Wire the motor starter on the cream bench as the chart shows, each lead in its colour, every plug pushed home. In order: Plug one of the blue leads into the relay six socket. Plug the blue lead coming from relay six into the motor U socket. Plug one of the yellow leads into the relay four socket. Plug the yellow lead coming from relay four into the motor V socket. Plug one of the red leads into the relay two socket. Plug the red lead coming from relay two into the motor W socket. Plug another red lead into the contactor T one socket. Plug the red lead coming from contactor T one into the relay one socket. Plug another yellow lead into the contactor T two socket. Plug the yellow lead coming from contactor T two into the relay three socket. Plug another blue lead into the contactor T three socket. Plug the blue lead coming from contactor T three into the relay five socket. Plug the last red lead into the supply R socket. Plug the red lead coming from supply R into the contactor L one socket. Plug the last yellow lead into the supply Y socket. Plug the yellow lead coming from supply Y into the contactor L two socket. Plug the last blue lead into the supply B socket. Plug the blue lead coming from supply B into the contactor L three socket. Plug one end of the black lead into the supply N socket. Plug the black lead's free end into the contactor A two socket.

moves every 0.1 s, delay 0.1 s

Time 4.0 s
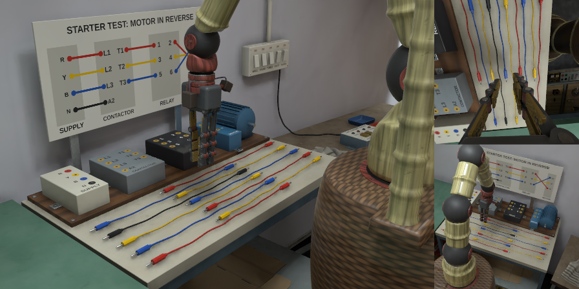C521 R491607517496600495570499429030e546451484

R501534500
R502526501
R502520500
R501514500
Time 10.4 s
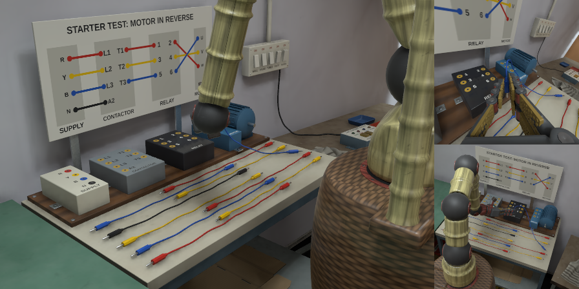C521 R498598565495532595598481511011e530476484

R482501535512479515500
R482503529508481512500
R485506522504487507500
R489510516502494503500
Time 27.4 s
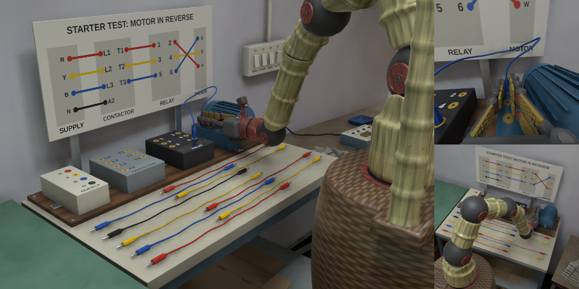C521 R493613618429506570570500571010e564519519

hold
hold
hold
hold
hold
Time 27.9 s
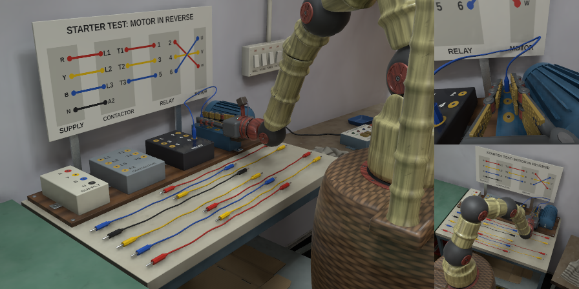C521 R493613618429507570570500571019e564519519

R510497490
R519492480
R528481472502497496500
R531470468505492492500
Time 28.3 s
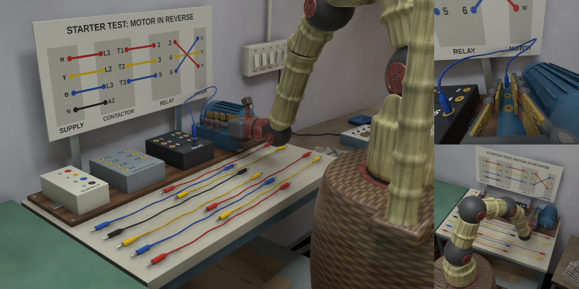C521 R498612613429508570570500572020e566516517

R527467463509486486500
R519471459512481480500
R510480455515479477500
R505488451518478476500
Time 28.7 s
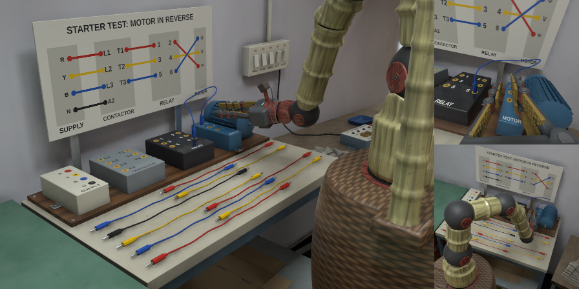C521 R509600597419517556551475582020e577499509

R502494449519478475500
R501495450520478475500
R500497452520476476500
R500499454520472477500
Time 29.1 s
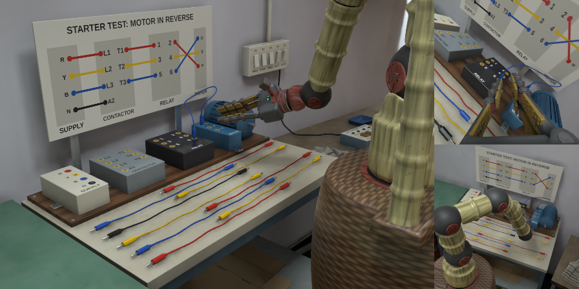C521 R509598577414535537510440580020e582486498

R501499458521469478500
R502500460521468479500
R502500461520466481500
R502500461520465482500
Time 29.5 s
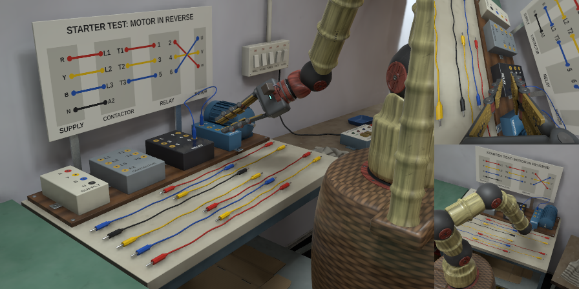C521 R509598560417554514459425551020e583477490

R502501464520464483500
R502501464520463485500
R503501466520462487500
R503500467520461488500
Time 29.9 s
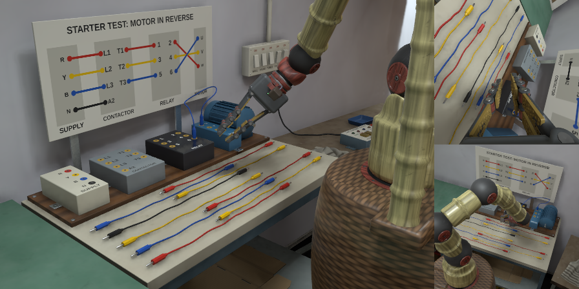C521 R510599544430571493428430499020e582471485

R503501468519461489500
R502500469518460491500
R502501469517459492500
R502501470517459493500
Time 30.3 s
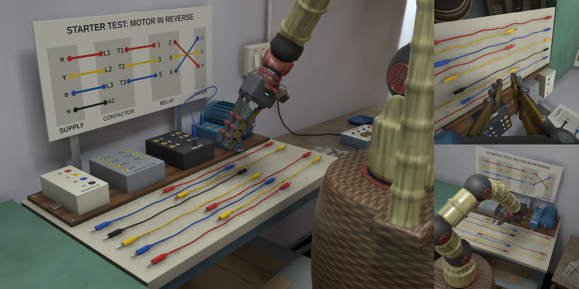C521 R510600531450584480437449442020e579468480

R501501472516458494500
R500501474514457496500
R500502474513457497500
R500503473513457498500
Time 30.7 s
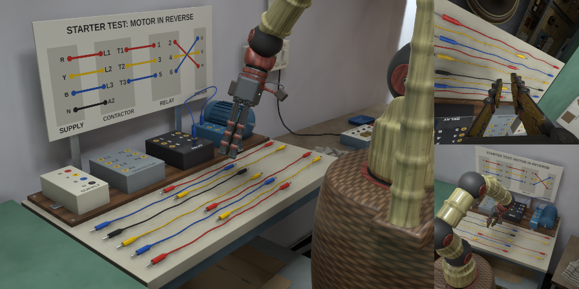C521 R510602520471593476482470406020e576466475

R499504471513458498500
R498506469513459499500
R497510466512460500500
R497514466511462500500
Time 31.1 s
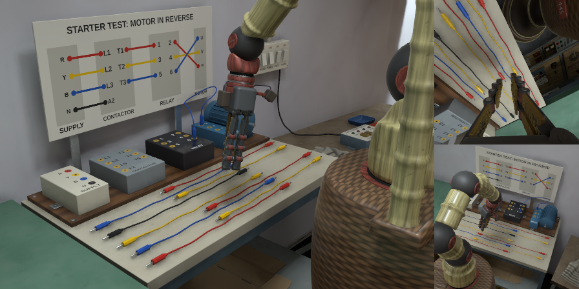C521 R509605507487597482541489409020e575465469

R498522473509468500500
R499529482508475500500
R500530492504486501500
R501527498501495501500
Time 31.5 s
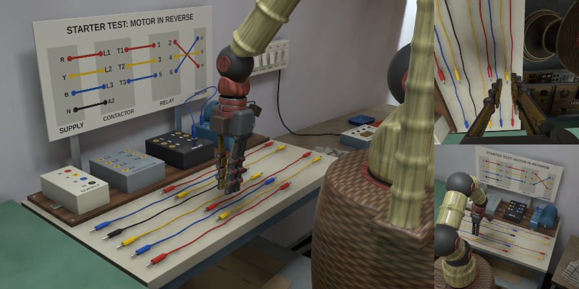C521 R508615497494599491576499434020e571467465

R502521501
R502515500
R501507500
hold
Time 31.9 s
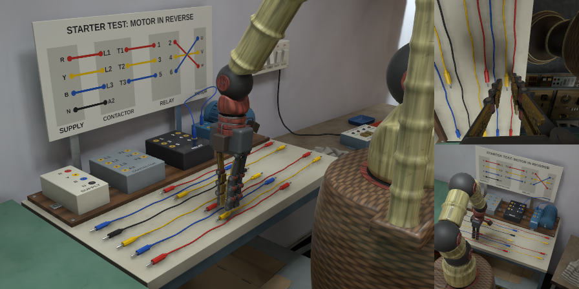C521 R508624497493599491577499436020e566472468

hold
hold
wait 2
R502499501
hold
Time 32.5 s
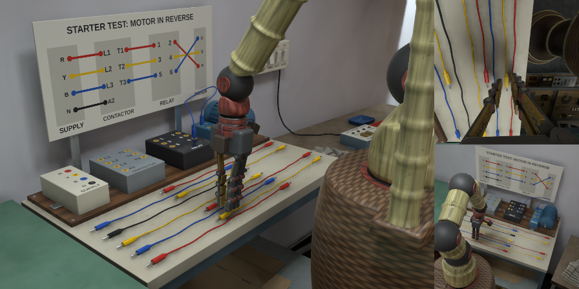C521 R508624497493599491576500435020e566472468

hold
hold
R501501500500501500500
R501505499
R501508499500501501500
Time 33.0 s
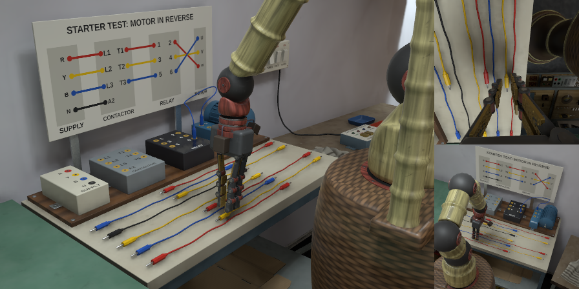C521 R508625497493599491576500435020e566473469

R501508499
R502507500
R502507500
R501505500
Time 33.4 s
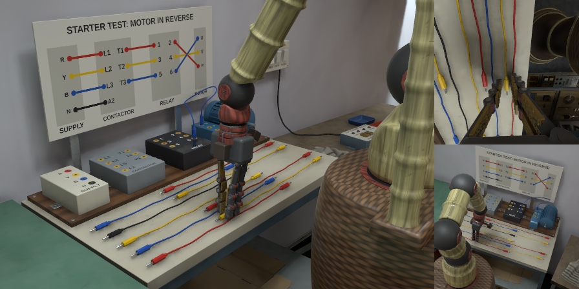C521 R508629497492599491575500434020e564475470

R501503500
R501504500500500500480
hold
hold
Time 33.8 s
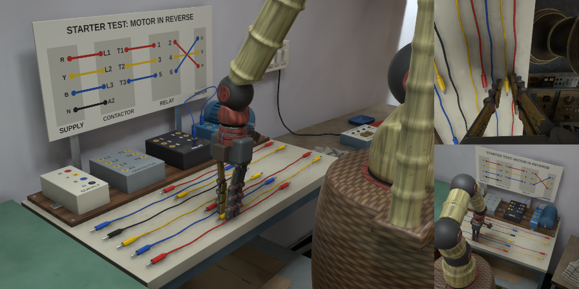C521 R508630497493599491575499434020e563475470

hold
hold
hold
hold
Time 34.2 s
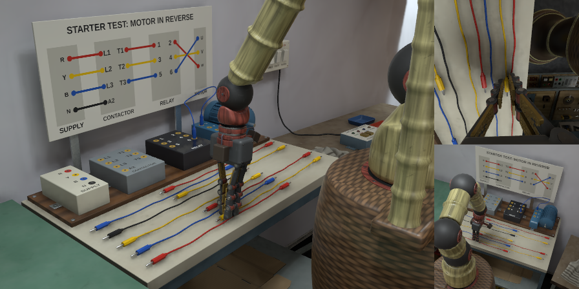C521 R508630497494599491575499434011e563476470

hold
hold
hold
R501488501
R500473502501499501500
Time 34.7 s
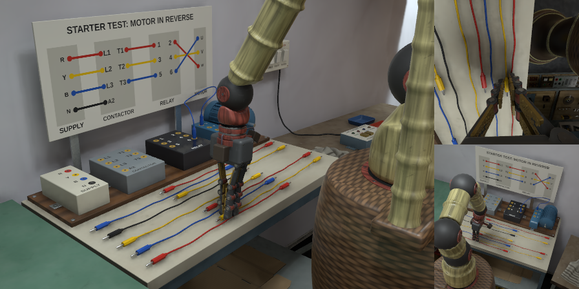C521 R508630497494599491575499434011e563476470

R497457508501496496500
R492451517502493491500
R483458532504491487500
R477470544507490485500
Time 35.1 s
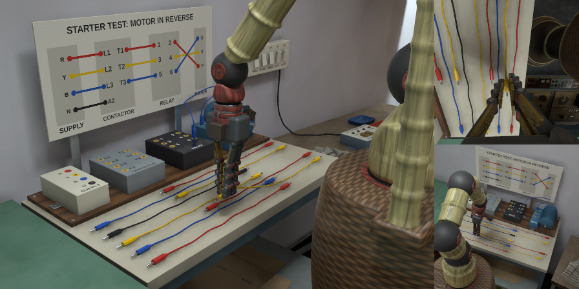C521 R506615500498600493579497438011e567468468

R474480549510488483500
R474484548512486483500
R475487545516484484500
R476488544519484485500
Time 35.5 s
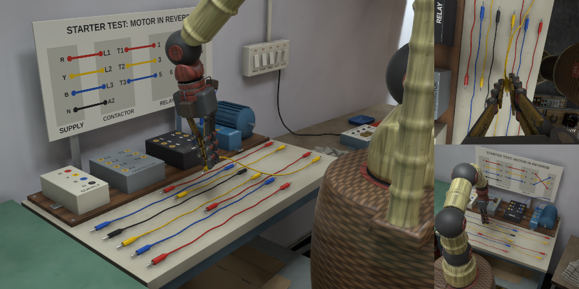C521 R495606519522597506586484452011e551471475

R477489543522485486500e460520504
R477491543524486488500e462522501
R478492543527487490500
R479493543529488492500
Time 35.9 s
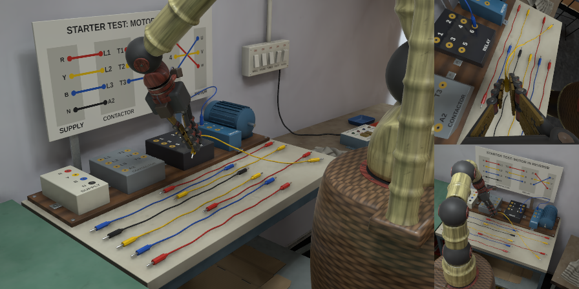C521 R485602538536585538591477465011e536478477

R480493543530490494500
R483494544531492496500
R485495546531496498500
R488495548530500500500
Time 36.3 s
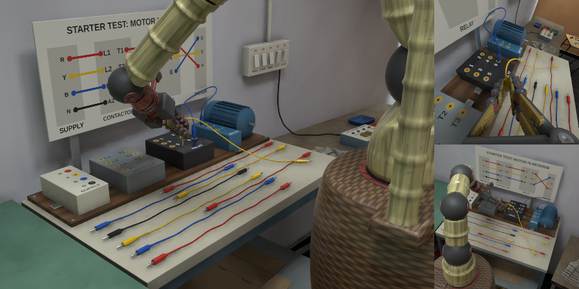C521 R477600556537558573593481468011e526490477

R494497551529501501500
R501498551527499501500
R509500546522497501500
R512502538517496501500
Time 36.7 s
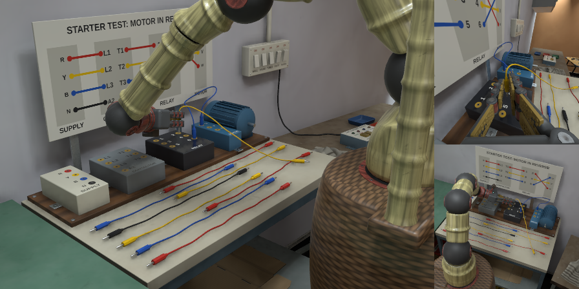C521 R474599577538525589592494462011e518509484

R511505528510497501500
R508509520
R504511510
R502512503
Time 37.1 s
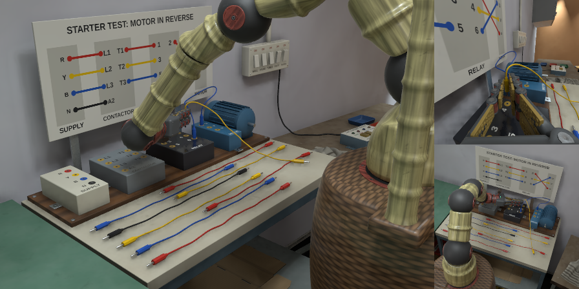C521 R478602590535511593593501464011e518518491

R501506500
hold
R502498500
hold
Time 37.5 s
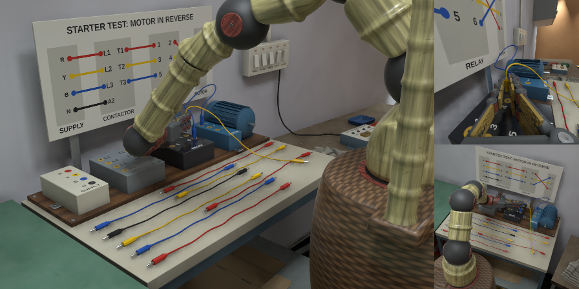C521 R478605591535511593594501465011e517521492

hold
hold
hold
R501499499
R501501498
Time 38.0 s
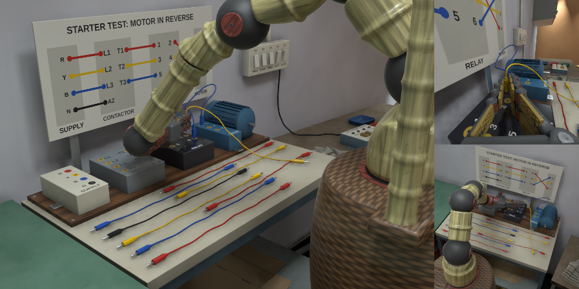C521 R478606591535511593594501465011e517521492

R501504498
R501505499
R502505500
R502505500
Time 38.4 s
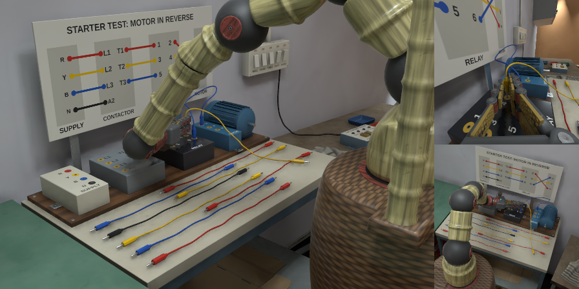C521 R478608591535511593594501465011e517522492

R502504500
R502503500
Re500512499
hold
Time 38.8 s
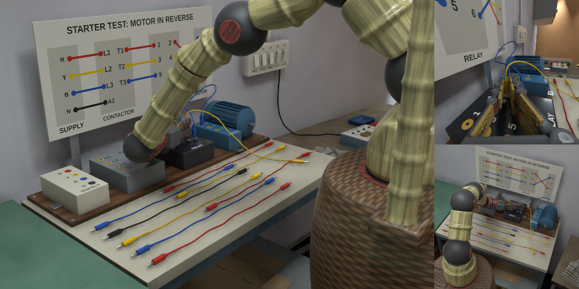C521 R478610591535511593594501465011e516524492

hold
R502503500
R502505500
R502507499
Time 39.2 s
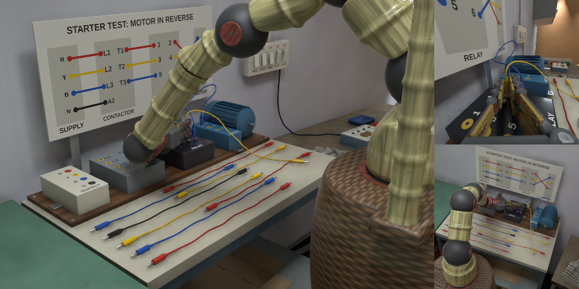C521 R478610591535511593594501465011e517525492

R503506499
R503506499498499501500
R504508498
R504509498
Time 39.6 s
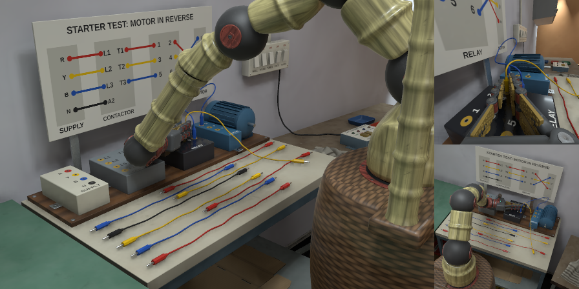C521 R478612591534511593594502465011e516527492

R504511498497501500500
R505511498
R505511497496500500500
R506512497
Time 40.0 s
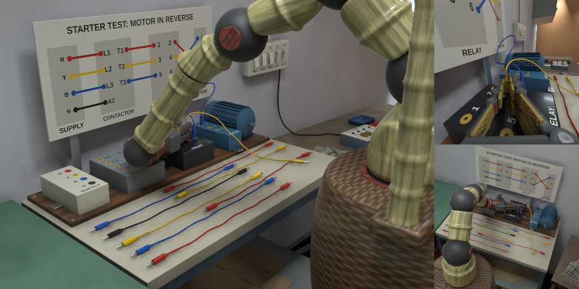C521 R478613590535511593594502465011e516527492

hold
hold
R504504498498500500500
R502500499499500500510
R502498499499500501509
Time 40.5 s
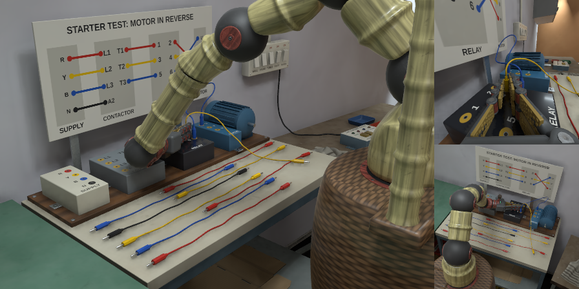C521 R478613590534511593594501465011e516527492

R502498499
hold
hold
hold
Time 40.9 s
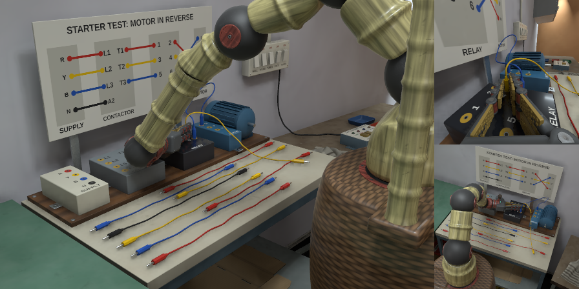C521 R478613590534512593594502465015e516526492

hold
hold
R498492490
R493485478e496495488
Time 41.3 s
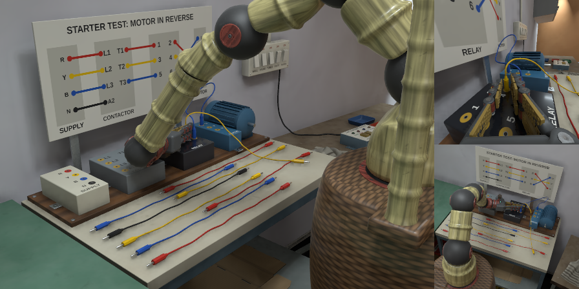C521 R478613590534512593594502465020e517526492

R488475466499503506500e497488480
R489469459499506512500
R501468464498510522500
R517474473498514529500
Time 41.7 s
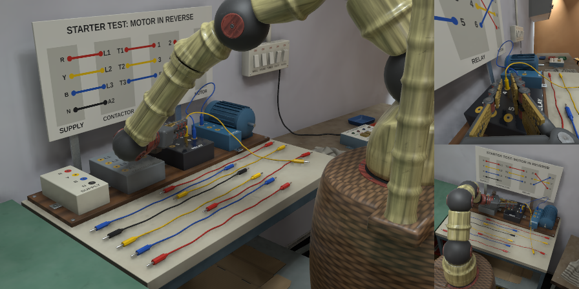C521 R473604578536515592592509462020e517519484

R532481485498517534500
R543490493499519535500
R546495498500522535500
R544498499501525534500
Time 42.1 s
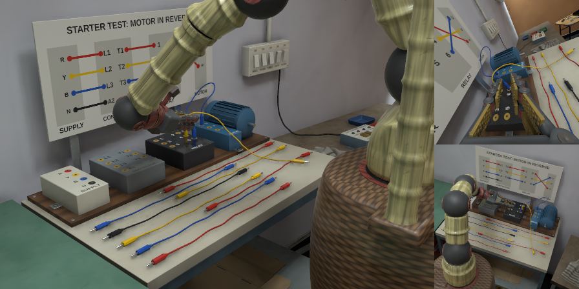C521 R484597569543535583569546444020e527503480

R540500500502528533500
R537500500502531531500
R535500501503534530500
R533501501504535528500
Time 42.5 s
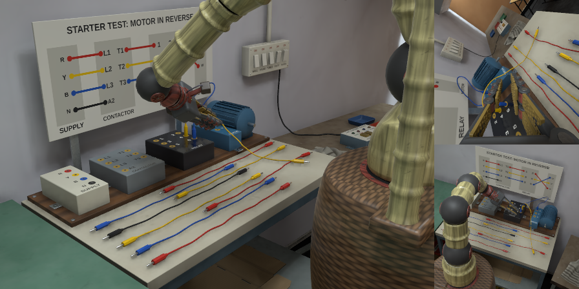C521 R501597569550556566515570430020e539494482

R532501501505536526500
R530500501506537525500
R528500501506538524500
R527500501507539523500
